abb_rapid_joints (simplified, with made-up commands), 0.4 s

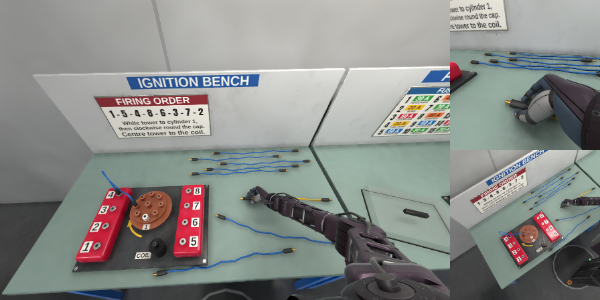R joints 26 42 -65 60 -2 8 111, 499 -214 831, 16 65 -74, 97 -25 0, 8, tips 13 24 104, 13 54 105, 5 36 63, -8 34 55, -18 33 50. Torso joints 845. Base. Camera 129 -21 1568, 68 -15 -72, -22 -98 0
MoveAbsJ [25.6,41.9,-64.9,59.5,-1.8,7.9,111.0], v10, fine, tool0;
g_MoveTo 8.3;
Set_thumb [13.4,24.4,104.4];
Set_index [12.8,54.4,105.2];
Set_middle [5.4,36.3,62.8];
Set_ring [-8.4,33.9,55.3];
Set_little [-18.0,33.0,50.5];
Set_torso [844.9];
Set_base [0.0,0.0,0.0];

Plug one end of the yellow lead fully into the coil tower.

MoveAbsJ [25.6,41.8,-64.8,59.4,-1.8,7.9,110.9], v10, fine, tool0;
g_MoveTo 0.0;
Set_thumb [12.4,29.2,104.4];
Set_index [13.3,48.0,104.9];
Set_middle [5.4,36.3,63.0];
Set_ring [-8.8,34.0,55.6];
Set_little [-18.1,33.0,50.1];
